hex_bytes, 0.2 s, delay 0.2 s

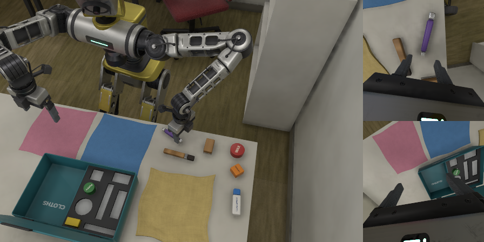R -463 822 604, 0 100 0, 92 0 -39, 110. L -2 1074 674, 0 100 0, 63 0 78, 56. Base. Camera 1132, 0 82 57, 100 0 0

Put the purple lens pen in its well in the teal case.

8008008008008008000008A77F98488198917FF947800800800
